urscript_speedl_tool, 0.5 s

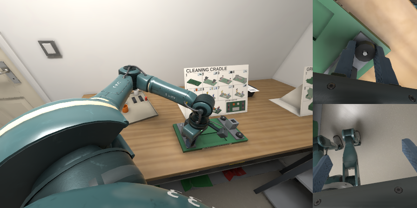R 435 137 -134, 0 100 0, 65 0 -76, 110. L 155 418 268, 1 100 -1, -78 0 -62, 29. Base. Head 49 37. Camera 459, 0 60 80, 100 0 0

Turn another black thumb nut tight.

speedl(in_tool([0.000, 0.000, 0.000, 0.00, 0.00, 0.00]), a=5) # right
rq_move(0) # right
speedl(in_tool([0.000, 0.000, 0.000, 0.01, 0.00, 1.97]), a=5) # left
rq_move(200) # left
set_base([0.000, 0.000, 0.000])
set_head([0.00, 0.00])
